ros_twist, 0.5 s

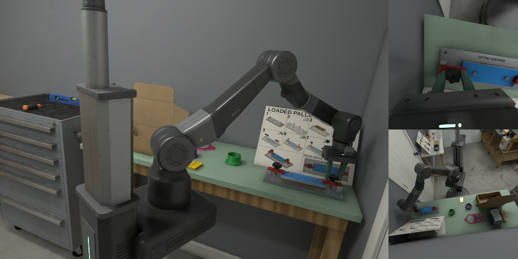R 638 -318 929, 0 0 -100, -60 80 0, 35. Base. Camera -424 -579 1382, 68 67 -30, 72 -69 7

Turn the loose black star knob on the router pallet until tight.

twist: {linear: {x: -0.001, y: -0.001, z: 0.001}, angular: {x: 0.01, y: 0.01, z: -2.03}}
gripper: {position: 0.026}
cmd_vel: {linear: {x: 0.000, y: 0.000}, angular: {z: 0.000}}
